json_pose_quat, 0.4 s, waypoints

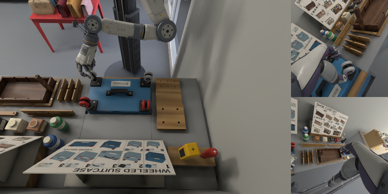R 446 68 466, 0 0 -100, 100 0 0, 96, tips 15 -12 123, 21 106 124, 4 106 125, -13 107 122, -28 104 102. L 414 232 130, 0 0 -100, -99 -15 0, 56, tips 15 -12 124, 24 -82 125, 6 -82 126, -10 -41 66, -21 -39 60. Base. Camera 618 762 723, -38 -30 -87, -63 78 1
{"right": {"position": [0.446, 0.068, 0.466], "rotation": [0.000, 0.707, 0.707, 0.000], "gripper": 0.096, "thumb": [0.015, -0.012, 0.123], "index": [0.021, 0.106, 0.124], "middle": [0.004, 0.106, 0.125], "ring": [-0.013, 0.107, 0.122], "little": [-0.028, 0.104, 0.102]}, "left": {"position": [0.414, 0.232, 0.130], "rotation": [0.000, -0.757, 0.653, -0.002], "gripper": 0.056, "thumb": [0.015, -0.012, 0.124], "index": [0.024, -0.082, 0.125], "middle": [0.006, -0.082, 0.126], "ring": [-0.010, -0.041, 0.066], "little": [-0.021, -0.039, 0.060]}, "base": [0.000, 0.000, 0.000]}

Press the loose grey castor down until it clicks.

{"left": {"position": [0.415, 0.229, 0.117], "rotation": [-0.001, -0.756, 0.654, 0.000], "gripper": 0.048, "thumb": [0.016, -0.022, 0.123], "index": [0.023, -0.077, 0.125], "middle": [0.006, -0.077, 0.124], "ring": [-0.010, -0.040, 0.066], "little": [-0.021, -0.039, 0.059]}}
